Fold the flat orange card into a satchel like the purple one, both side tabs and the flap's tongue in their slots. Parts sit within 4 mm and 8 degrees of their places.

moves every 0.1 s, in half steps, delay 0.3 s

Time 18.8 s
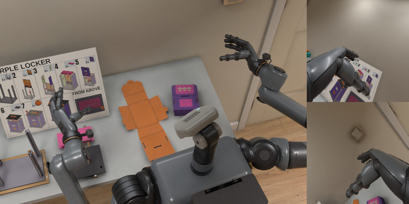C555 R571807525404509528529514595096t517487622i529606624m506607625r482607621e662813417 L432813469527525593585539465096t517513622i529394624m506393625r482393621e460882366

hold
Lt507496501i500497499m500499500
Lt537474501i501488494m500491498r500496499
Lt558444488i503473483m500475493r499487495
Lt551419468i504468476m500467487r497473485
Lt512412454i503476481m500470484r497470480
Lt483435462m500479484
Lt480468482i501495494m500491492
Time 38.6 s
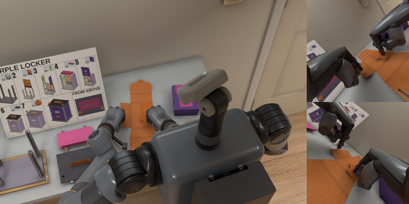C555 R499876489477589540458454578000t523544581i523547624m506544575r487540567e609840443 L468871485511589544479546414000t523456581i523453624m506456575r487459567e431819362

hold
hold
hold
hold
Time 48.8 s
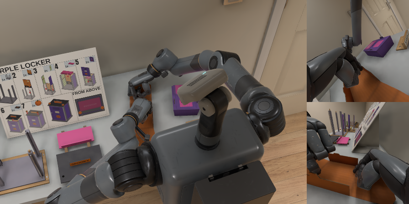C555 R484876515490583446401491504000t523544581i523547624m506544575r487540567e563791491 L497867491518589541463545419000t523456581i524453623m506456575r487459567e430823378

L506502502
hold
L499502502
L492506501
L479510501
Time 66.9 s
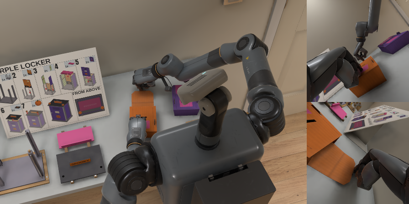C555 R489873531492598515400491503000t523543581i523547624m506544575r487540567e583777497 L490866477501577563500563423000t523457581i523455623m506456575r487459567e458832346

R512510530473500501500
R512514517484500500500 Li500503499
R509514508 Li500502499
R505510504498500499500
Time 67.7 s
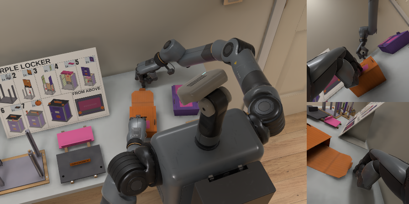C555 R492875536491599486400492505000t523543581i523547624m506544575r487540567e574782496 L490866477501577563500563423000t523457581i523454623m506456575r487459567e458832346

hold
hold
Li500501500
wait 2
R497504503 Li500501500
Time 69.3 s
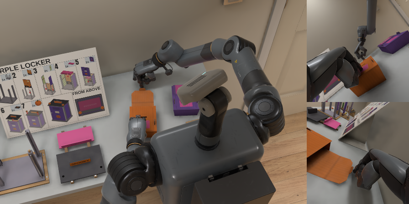C555 R490873534491599487401492506000t523543581i523547624m506544575r487540567e575779496 L490866477501577563500563423000t523457581i523453624m506456575r487459567e458832346

R499506479531500499500i500502501
R499508476530498498500
R497512475527498498500i500501500
R497516475522498498500i500499500
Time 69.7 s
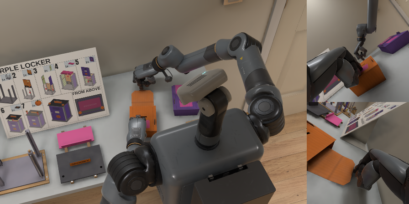C555 R490873531491599505401491506000t523543581i523547624m506544575r487540567e582777497 L490866477501577563500563423000t523456581i523453624m506456575r487459567e458832346

R498518480520498498500
R498516483511498499500 Li500499500
R498510486503498500500i500498499
Ri500498499 Li500501500
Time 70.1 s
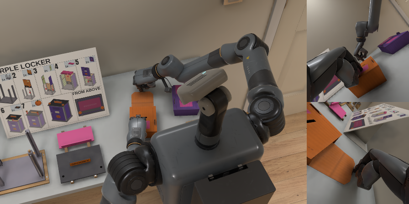C555 R490875530493597523400491505000t523544581i524549624m506544575r487540567e586779497 L490866477501577563500564423000t523456581i523454623m506456575r487459567e458832346

Li500499501
Ri500497499 Li500499500
hold
Ri500495498
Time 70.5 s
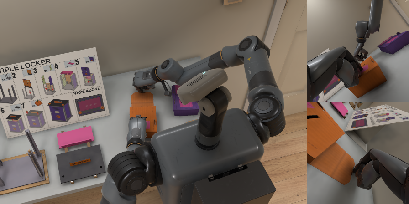C555 R490875530493596528400491504000t523544581i524549624m506544575r487540567e587781497 L490866477501577564500564423000t523456581i523454623m506456575r487459567e458832346

Ri500496499 Li500498501
R500508487493498499500
R499504489487498500500
R498498493480496499500
R498494499472496500500
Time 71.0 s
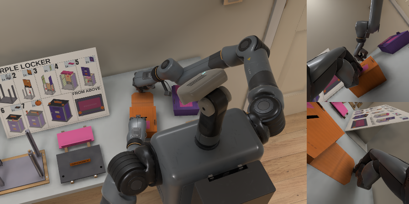C555 R490875530493596527400491504000t523544581i524548624m506544575r487540567e587780497 L490866477501577563500563423000t523456581i523453624m506456575r487459567e458832346

R498494509466498501500
R499498517463500501500i500496498
R503502525466500501500
R512510530469500501500i500499500
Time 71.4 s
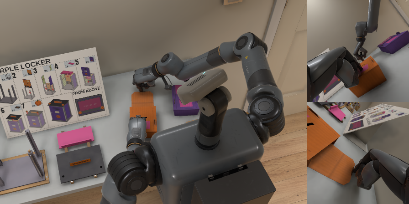C555 R490874531492599509400491505000t523544581i524547624m506544575r487540567e582777497 L490867477501577563500563423000t523456581i523453624m506456575r487459567e458832346

R514512524479500501500i500502501
R513514513490500500500i500502501
R509512505i500501501
hold
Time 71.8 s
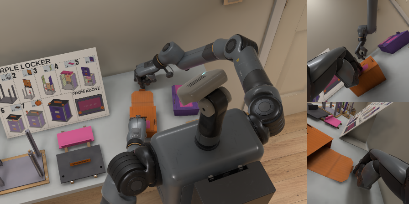C555 R491874534491599488401491506000t523544581i523546623m506544575r487540567e576779497 L490867477501577563500563423000t523456581i524452624m506456575r487459567e458832346

Li500501500
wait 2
R487494497
R477490494 Li500502499
R482492491
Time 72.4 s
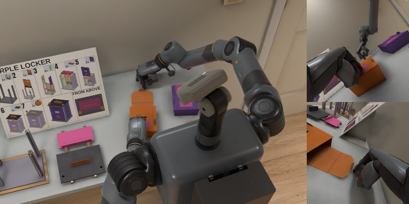C555 R493876535491599487401492506000t523544581i524547624m506544575r487540567e576780496 L490867477501577563500563423000t523456581i524452624m506456575r487459567e458832346

R495500491502500501500 Li500503499
R502500488512500502500 Li500503499
R501502483521498499500
R499500482528500497500
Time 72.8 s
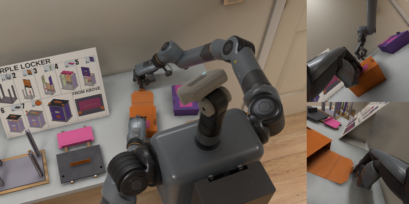C555 R490874533491599487401492506000t523544581i524547624m506544575r487540567e574779496 L490867477501577564500564423000t523456581i524452624m506456575r487459567e458832346

R499504479530500498500 Li500503499
R499508476528498500500 Li500502499
R499514476527496498500 Li500503499
R496516479522498498500 Li500501499
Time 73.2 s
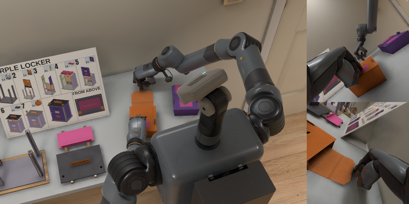C555 R490873531492600501401491506000t523544581i524548624m506544575r487540567e580776497 L490866477501577564500564423000t523456581i523453624m506456575r487459567e458832347

R497516482516498500500
R497512485507498501500
hold
Ri500499500 Li500499500
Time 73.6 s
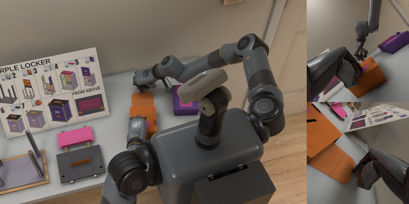C555 R490875530493597523400492504000t523544581i524548624m506544575r487540567e586779497 L490866477501577563500563423000t523457581i523454623m506456575r487459567e458832346

hold
hold
Li500498501
hold
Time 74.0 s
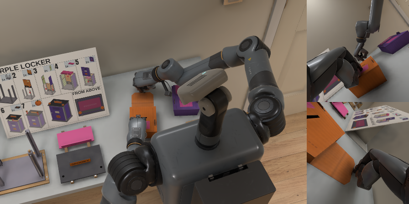C555 R490875530492596528400491504000t523544581i523547624m506544575r487540567e588781497 L490866477501577563500563423000t523457581i523454623m506456575r487459567e458832346

hold
R499506489491498498500
R499500492483498499500
R497496497474498500500
R496494505469498501500
R499496514466498501500
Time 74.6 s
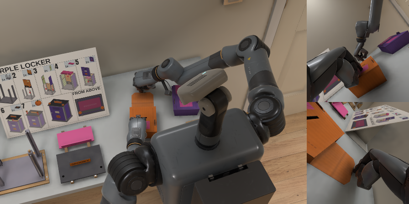C555 R490875530493597523400491504000t523544581i524548624m506544575r487540567e586779497 L490866477501577563500563423000t523456581i523454624m506456575r487459567e458832346

R500500523466500501500i500499499
R507506529468500502500
R513512528472500500500i500501500
R513514518483500499500i500499500
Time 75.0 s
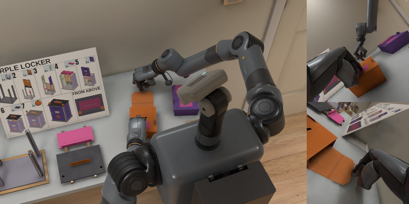C555 R490873532491600500400491505000t523544581i523546623m506544575r487540567e579776497 L490867477501577563500563423000t523456581i524453624m506456575r487459567e458832346

R509512508494500501500
hold
hold
Li500501500
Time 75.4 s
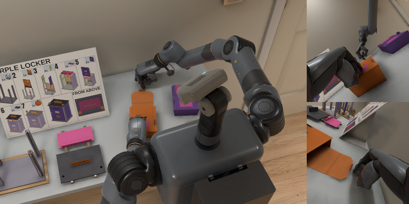C555 R492875535491599487401492506000t523544581i523546623m506544575r487540567e574779496 L490867477501577563500563423000t523456581i524452624m506456575r487459567e458832346

hold
hold
R488496498 Li500501500
R479490494 Li500502499
R483492489
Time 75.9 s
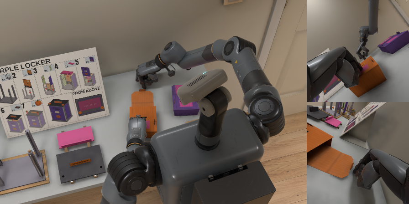C555 R492876535490599487401491506000t523544581i523545623m506544575r487540567e575780496 L490867477501577563500563423000t523456581i524452624m506456575r487459567e458832346

R493498489501500498500
R499500489511500499500 Li500501500
R500500484521500499500 Li500500501
R499500482528500500500
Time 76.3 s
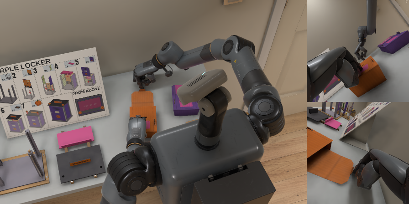C555 R490874532491599487401492506000t523544581i523545623m506544575r487540567e574778497 L490867477501577563500563423000t523456581i523453624m506456575r487459567e458832346

R499504479531500499500i500500501 Li500501500
R499510476530498498500 Li500503499
R498512478524498499500i500501501
R496514479521498499500i500501500 Li500503499
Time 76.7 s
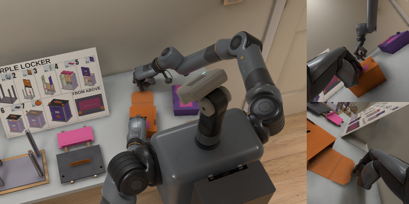C555 R490873531492599508401491505000t523544581i523546623m506544575r487540567e582776498 L490866477501577564500564423000t523456581i524452624m506456575r487459567e458832346

R497516482516498500500
R497512485507498501500i500499500 Li500501500
Li500499500
R499512489
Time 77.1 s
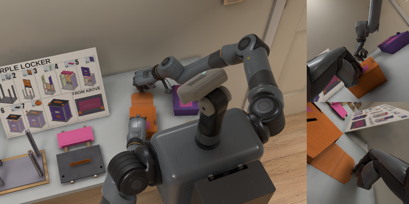C555 R490875530493597525400491504000t523544581i524547624m506544575r487540567e586779497 L490866477501577564500564423000t523456581i523454623m506456575r487459567e458832346

hold
Ri500501500 Li500499500
Li500498501
hold
hold
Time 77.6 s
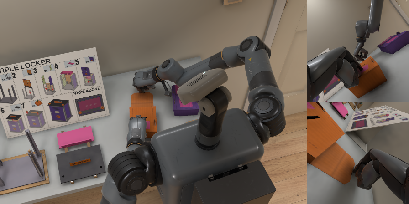C555 R490875530492596528400491504000t523544581i523546624m506544575r487540567e588781497 L490866477501577563500563423000t523457581i523454623m506456575r487459567e458832346

Ri500500501 Li500499500
hold
Ri500499500
Ri500501500 Li500498501
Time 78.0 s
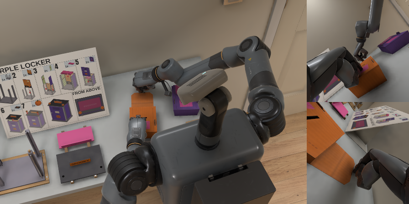C555 R490875530492596528400491503000t523544581i523546623m506544575r487540567e588781497 L490866477501577563500563423000t523456581i523453624m506456575r487459567e458832346

Ri500501500
hold
R498506490491498498500i500503501
R498500490483498499500
R497496497474498500500
R498494506469498501500
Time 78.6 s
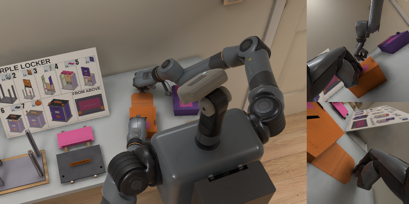C555 R490875530492596527400491504000t523543581i523546623m506544575r487540567e587780497 L490866477501577563500563423000t523456581i523453624m506456575r487459567e458832346

R500494526468500502500i500501500
R501498531466500501500i500499500
R508506532469500501500
R511512527473500501500
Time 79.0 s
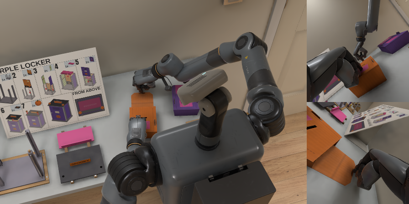C555 R490873529492599509400491504000t523544581i524548624m506544575r487540567e581775497 L490867477501577563500563423000t523456581i524452624m506456575r487459567e458832346

R513516516484500500500 Li500501500
R509514508
R505508504 Li500502499
hold
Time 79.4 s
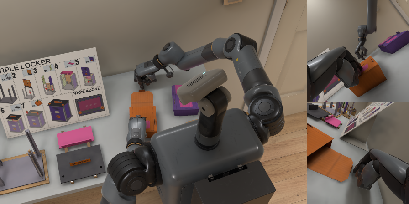C555 R491874534491599488401491506000t523544581i524547624m506544575r487540567e574778497 L490867477501577563500563423000t523456581i524451624m506456575r487459567e458832346

hold
Li500503499
hold
Li500504499
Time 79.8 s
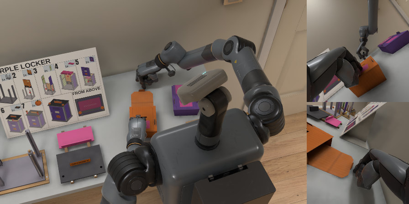C555 R493876535491599487401491506000t523544581i524547624m506544575r487540567e575779496 L490867477501577564500564423000t523456581i524451624m506456575r487459567e458832347

R497502500
R487498497 Li500503499
R476494491497498500500 Li500504499
R482496491
R492500491503500500500
R499498489513500500500 Li500504498
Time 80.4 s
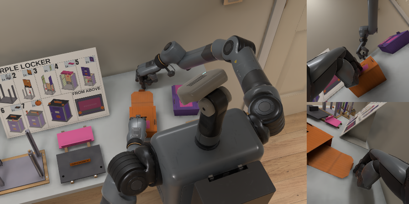C555 R491875534491599487401491506000t523544581i524547624m506544575r487540567e573779496 L490867477501577563500563423000t523456581i524452624m506456575r487459567e458832347

R501496486521500499500 Li500505498
R501498483527500498500 Li500504499
R499502479530500498500 Li500502499
R499508476530498498500i500499500 Li500505498
